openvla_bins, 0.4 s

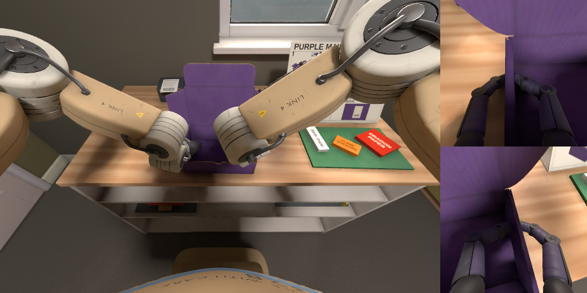R 104 -13 563, 20 -6 98, 96 21 -18, 5, tips 0 -8 139, 0 14 142. L -112 -12 600, 2 -14 99, 100 2 -2, 4, tips 0 7 145, 0 -13 147. Base. Head 0 50. Camera 473, 0 -64 -77

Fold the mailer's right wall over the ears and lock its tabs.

131 132 138 119 108 105 0 128 129 128 128 127 128 128 128 128 128 128 128 0 128 128 128 128 128 128 128 128 128 128 128
